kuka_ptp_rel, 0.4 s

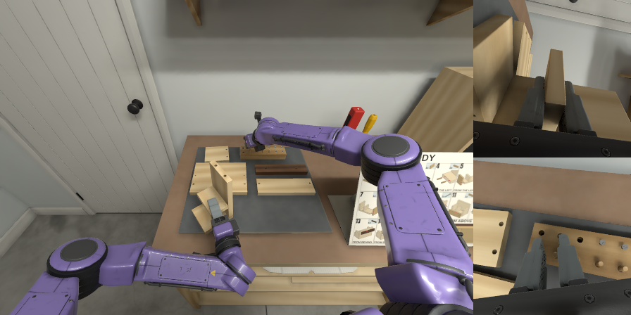R joints 102 37 60 71 -88 -43 -128, 741 -253 83, 64 6 -77, 9 -100 0, 19. L joints 69 7 69 106 -142 -148 76, 474 -39 89, 99 11 1, -1 0 100, 22. Torso joints 740. Base. Head -15 43. Camera 130 -22 612, 71 -19 -68, -27 -96 0

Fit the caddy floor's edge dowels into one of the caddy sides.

R: PTP_REL {A1 0.03, A2 0.02, A3 -0.03, A4 0.05, A5 -0.03, A6 0.02, A7 0.04}
L: PTP_REL {A1 0.09, A2 -0.03, A3 0.09, A4 0.07, A5 0.24, A6 0.13, A7 -0.23}
L: GRIP(35.6)
